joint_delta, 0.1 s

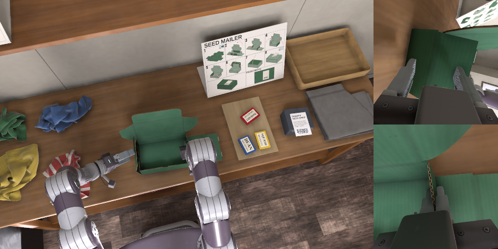R joints 2 49 23 107 -3 -37 0, 522 -199 27, 62 1 -79, 1 -100 0, 7. L joints 11 55 22 90 -87 -64 96, 509 74 96, 31 -85 -42, 1 -44 90, 72. Torso joints 708. Base. Camera 95 -93 1390, 36 -9 -93, -24 -97 0

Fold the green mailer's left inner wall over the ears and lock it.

R500512505493494488499494 L452461531538607541432496 B500500500
